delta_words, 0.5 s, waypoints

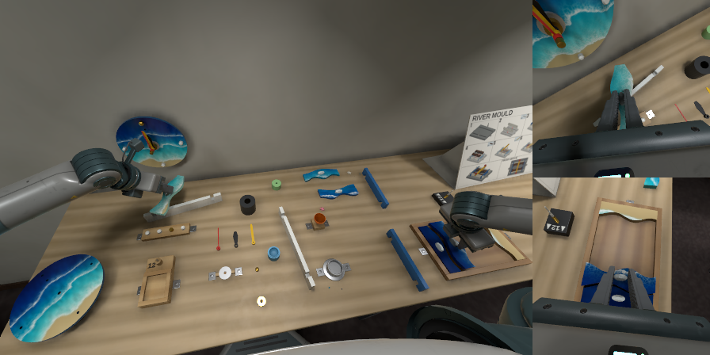R 621 648 292, 51 85 8, 17 0 -99, 28. L -331 552 428, 10 88 47, 98 0 -22, 12. Base. Camera 700, 0 76 65, 100 0 0

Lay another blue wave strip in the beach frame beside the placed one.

R left 3 down 10 near 1 close 10 L right 0 close 12 B500500500
